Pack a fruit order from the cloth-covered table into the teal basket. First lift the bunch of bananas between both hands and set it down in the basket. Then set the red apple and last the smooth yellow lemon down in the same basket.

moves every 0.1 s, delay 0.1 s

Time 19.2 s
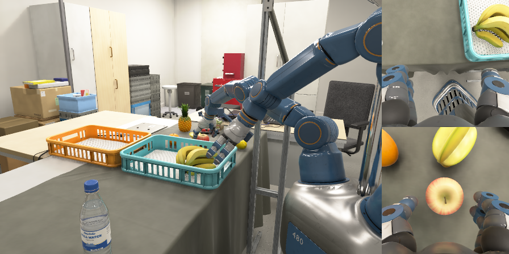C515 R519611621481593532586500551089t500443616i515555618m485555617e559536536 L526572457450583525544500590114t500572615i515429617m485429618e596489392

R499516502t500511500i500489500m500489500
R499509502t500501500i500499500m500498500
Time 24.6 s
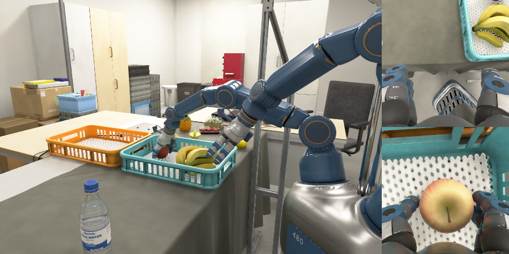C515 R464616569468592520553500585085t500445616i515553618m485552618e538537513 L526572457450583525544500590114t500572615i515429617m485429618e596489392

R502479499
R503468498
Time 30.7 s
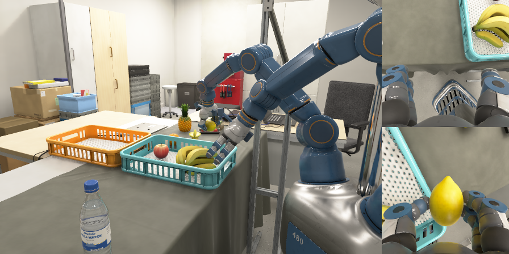C515 R521585580510595531572472564046t500466615i515534617m485534617e559503507 L526572457450583525544500590114t500572615i515429617m485429618e596489392

R452500473500492500500
R453501473500492500500
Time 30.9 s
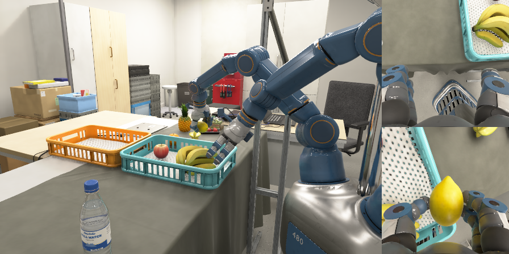C515 R510585574508594532568472568046t500466615i515534617m485534617e556505505 L526572457450583525544500590114t500572615i515429617m485429618e596489392

R457508476500493500500
R462517478500494500500
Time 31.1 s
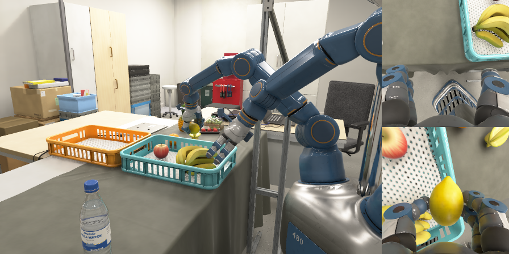C515 R498587567506594532563471572046t500466615i515534617m485534617e549510501 L526572457450583525544500590114t500572615i515429617m485429618e596489392

R472528484500496501500
R482536490500498501500
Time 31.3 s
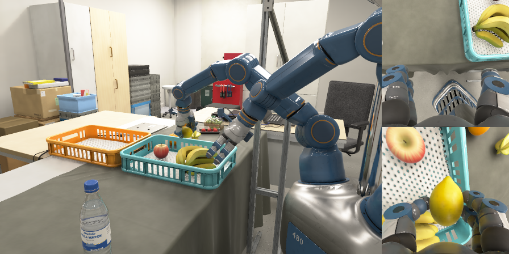C515 R492591564505594532561471574046t500466615i515534617m485534617e547512500 L526572457450583525544500590114t500572615i515429617m485429618e596489392

R490540495
R494541497
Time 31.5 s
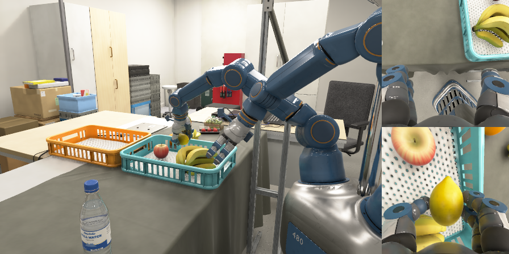C515 R489600562504594532560472575046t500466615i515534617m485534617e543517500 L526572457450583525544500590114t500572615i515429617m485429618e596489392

R497534498
R499525499
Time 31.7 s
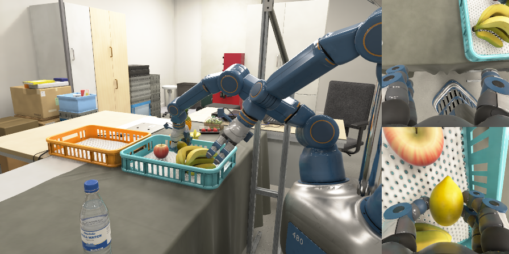C515 R488609562505595532560472575046t500466615i515534617m485534617e539522500 L526572457450583525544500590114t500572615i515429617m485429618e596489392

R500518499
R501514500
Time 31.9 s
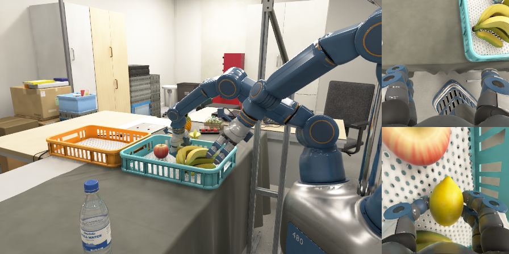C515 R487614561504595532560472575046t500466615i515534617m485534617e538525500 L526572457450583525544500590114t500572615i515429617m485429618e596489392

R500507500
hold
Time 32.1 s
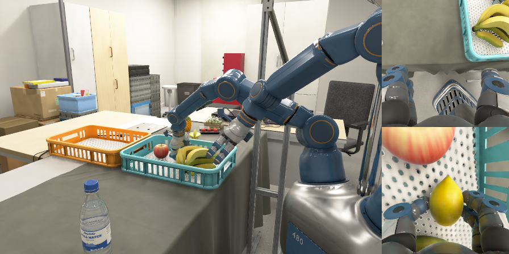C515 R488617562504594532560472575046t500466615i515534617m485534617e537527501 L526572457450583525544500590114t500572615i515429617m485429618e596489392

hold
hold
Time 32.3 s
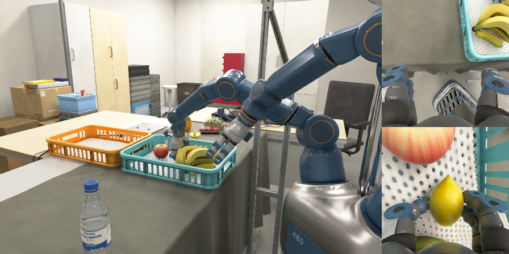C515 R487617561504594533560472575045t500466615i515534617m485534617e537527501 L526572457450583525544500590114t500572615i515429617m485429618e596489392

Rt500507498i500493498m500493498
Rt500502500i500498500m500498500
Rt500499500i500501500m500501500
Rt500499500i500501500m500501500
Rt500498500i500502500m500502500
Rt500498500i500502500m500502500
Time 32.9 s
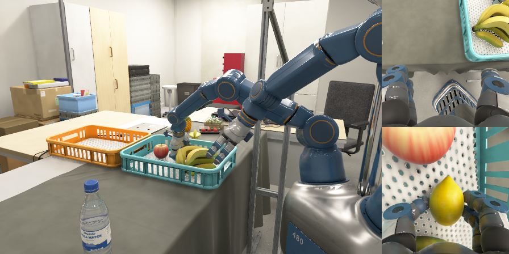C515 R487616561504594533560472575049t500464615i515536618m485536618e537527500 L526572457450583525544500590114t500572615i515429617m485429618e596489392

Rt500494500i500505500m500505500
Rt500490500i500509499m500509499
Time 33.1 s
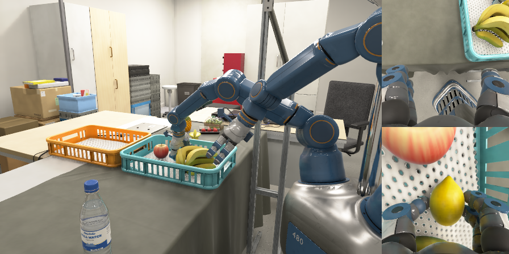C515 R487617561504594532560472575052t500463615i515538618m485537618e537527500 L526572457450583525544500590114t500572615i515429617m485429618e596489392

R501500501t500492500
Ri500505500m500505500
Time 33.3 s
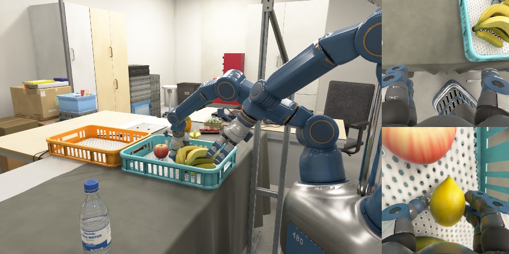C515 R487617561504595532560472575061t500458615i515542617m485542617e537527500 L526572457450583525544500590114t500572615i515429617m485429618e596489392

Rt500497500
hold
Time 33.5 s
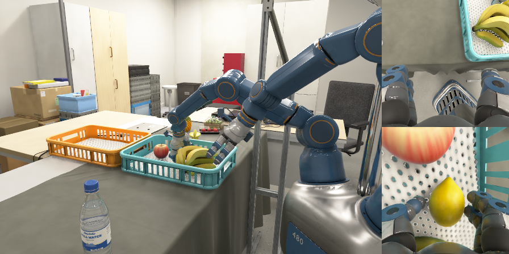C515 R488617562504595532560472575067t500455615i515545617m485545617e537527501 L526572457450583525544500590114t500572615i515429617m485429618e596489392

R500499500t500497501
R500491499i500499500
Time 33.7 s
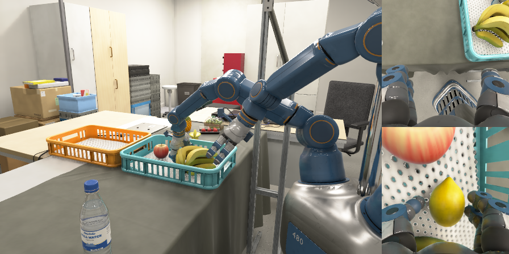C515 R488617562504595532560472575068t500455615i515545618m485545617e537527501 L526572457450583525544500590114t500572615i515429617m485429618e596489392

R500482498
R500471498t500501500
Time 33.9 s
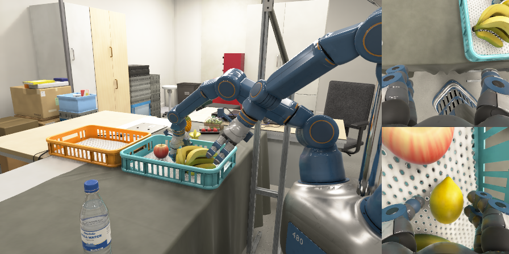C515 R488614561504595532560472575069t500453616i515545618m485545618e537526500 L526572457450583525544500590114t500572615i515429617m485429618e596489392

R500463497t500501500
R500457496
